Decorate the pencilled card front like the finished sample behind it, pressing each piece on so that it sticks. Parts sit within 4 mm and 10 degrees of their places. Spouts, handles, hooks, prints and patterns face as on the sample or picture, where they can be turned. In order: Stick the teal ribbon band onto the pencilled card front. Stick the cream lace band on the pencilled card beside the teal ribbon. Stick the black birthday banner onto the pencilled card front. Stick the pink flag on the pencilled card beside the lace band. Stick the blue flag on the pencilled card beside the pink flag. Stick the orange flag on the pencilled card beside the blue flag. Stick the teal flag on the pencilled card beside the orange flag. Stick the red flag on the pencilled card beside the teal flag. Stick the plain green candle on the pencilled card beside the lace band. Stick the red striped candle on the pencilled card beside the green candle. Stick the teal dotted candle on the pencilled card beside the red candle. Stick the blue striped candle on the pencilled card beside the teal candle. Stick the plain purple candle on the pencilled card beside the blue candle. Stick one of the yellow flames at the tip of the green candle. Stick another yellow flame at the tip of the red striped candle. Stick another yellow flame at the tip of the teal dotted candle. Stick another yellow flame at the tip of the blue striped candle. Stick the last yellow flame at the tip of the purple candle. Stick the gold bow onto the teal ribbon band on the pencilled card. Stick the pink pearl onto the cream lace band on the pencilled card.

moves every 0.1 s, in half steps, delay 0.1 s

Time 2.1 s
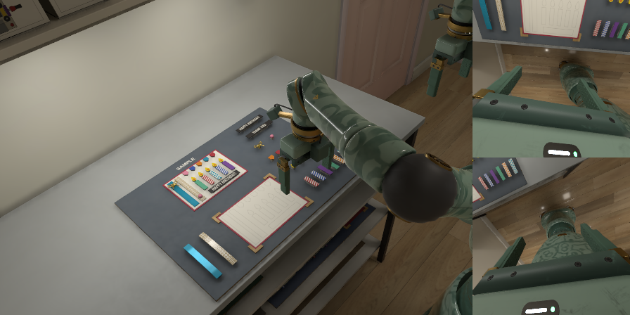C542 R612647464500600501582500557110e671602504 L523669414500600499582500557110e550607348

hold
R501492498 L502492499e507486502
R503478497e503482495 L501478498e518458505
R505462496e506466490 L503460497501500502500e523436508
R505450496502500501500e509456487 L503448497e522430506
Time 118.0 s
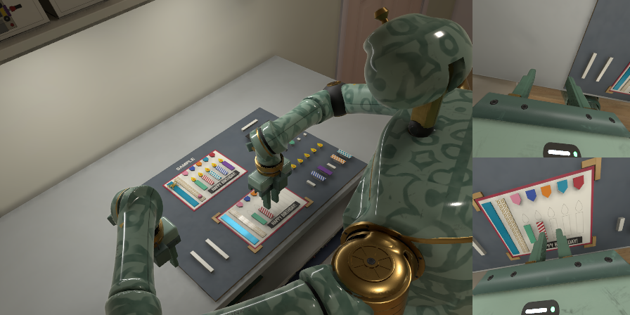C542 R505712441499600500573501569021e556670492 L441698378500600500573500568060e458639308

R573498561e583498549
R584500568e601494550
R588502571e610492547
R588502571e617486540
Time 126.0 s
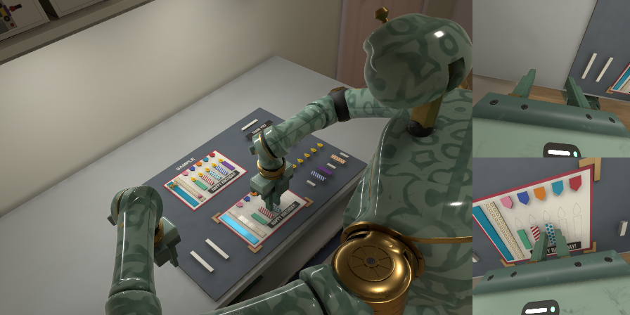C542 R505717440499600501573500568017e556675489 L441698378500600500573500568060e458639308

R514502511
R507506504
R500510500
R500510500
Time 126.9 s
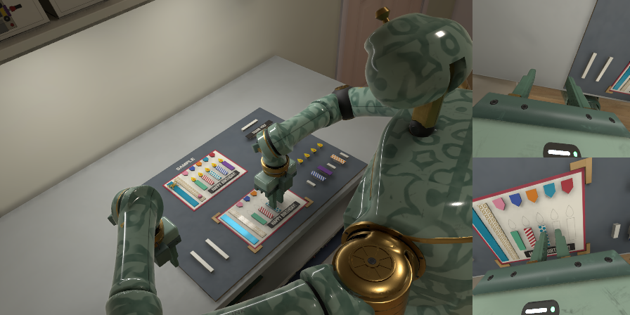C542 R507718442499600500573501569017e559675491 L441698378500600500573500568060e458639308

R505472503
R515466510500500500504
R536476525e533488526
R557492541
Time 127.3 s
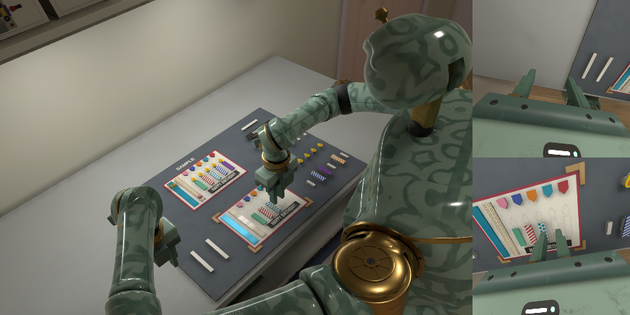C542 R508713443499600500573501569021e559671494 L441698378500600500573500568060e458639308

R575500553
R583502560
R582502557e604492534
R572502551
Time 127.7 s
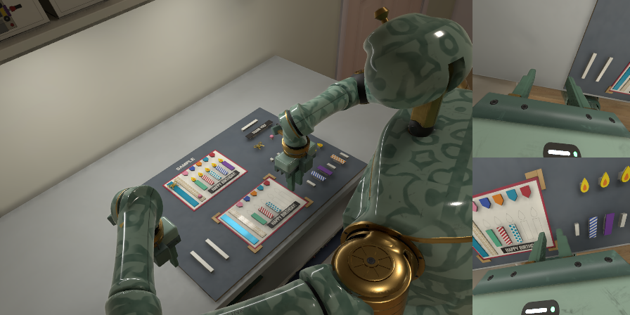C542 R523713454499600500573501569021e576669502 L441698378500600500573500568060e458639308

R558504542
R544506531
R529510521
R517512514
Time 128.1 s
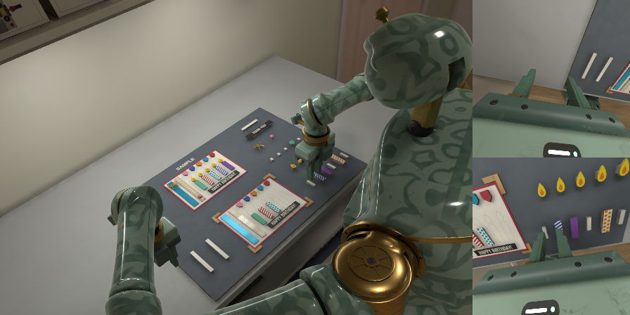C542 R536714464499600500573501569021e596666506 L441698378500600500573500568060e458639308

R510508506
R503504502
hold
hold
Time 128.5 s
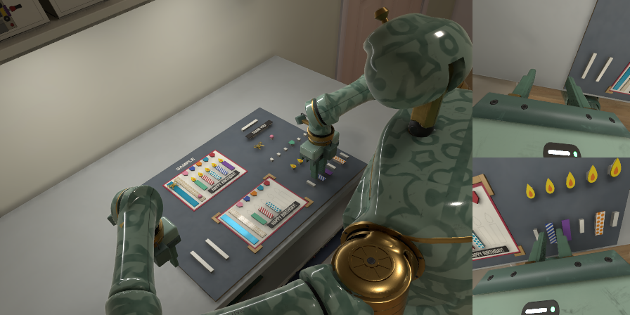C542 R538715465499600500573501569021e598666506 L441698378500600500573500568060e458639308

hold
R501506498
R501512498
R501510498
R500504500
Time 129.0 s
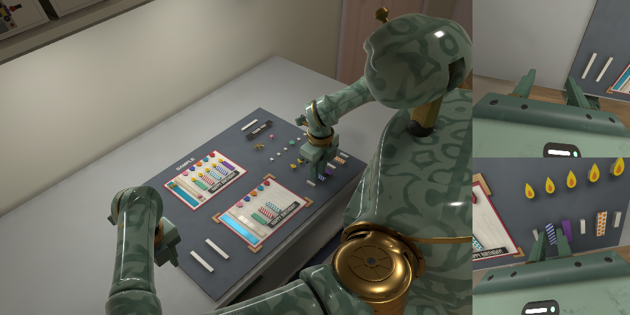C542 R538717465499600500573500569021e598667506 L441698378500600500573500568060e458639308

hold
hold
R501500498500500500492
hold
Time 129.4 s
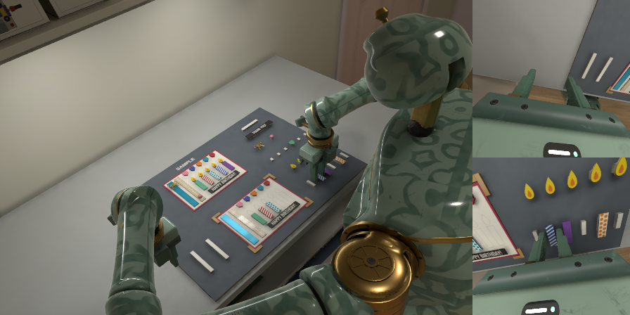C542 R538717465499600500573501569021e598667505 L441698378500600500573500568060e458639308

hold
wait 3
R500492500
R500484500
R497474498
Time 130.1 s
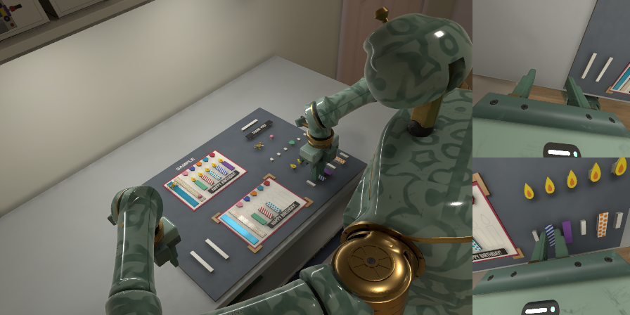C542 R538717465499600500573500569014e598667506 L441698378500600500573500568060e458639308

R488470492
R469478478
R450492463
R433504452e411528476
